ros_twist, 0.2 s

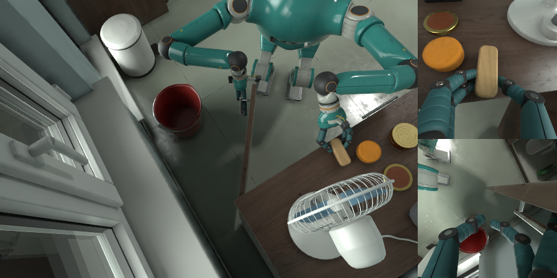R 433 -153 643, 7 8 -99, 97 23 8, 53, tips 0 -13 145, 12 104 128, -12 12 147. L 657 218 845, 54 39 -74, 59 -81 0, 29, tips 0 23 145, 12 -24 146, -12 -22 146. Camera 1042 -17 1913, -28 -17 -94, -24 96 -10

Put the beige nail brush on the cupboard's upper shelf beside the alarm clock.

right_twist: {linear: {x: 0.059, y: -0.224, z: 0.001}, angular: {x: -0.15, y: -0.06, z: 0.45}}
right_gripper: {position: 0.054}
right_thumb: {thumb_x: 0.000, thumb_y: 0.000, thumb_z: 0.000}
right_index: {index_x: 0.000, index_y: 0.012, index_z: -0.015}
right_middle: {middle_x: 0.000, middle_y: 0.000, middle_z: 0.000}
left_twist: {linear: {x: -0.009, y: -0.013, z: 0.040}, angular: {x: 0.00, y: 0.00, z: 0.00}}
left_gripper: {position: 0.014}
left_thumb: {thumb_x: 0.000, thumb_y: 0.000, thumb_z: 0.000}
left_index: {index_x: 0.000, index_y: 0.000, index_z: 0.000}
left_middle: {middle_x: 0.000, middle_y: 0.000, middle_z: 0.000}
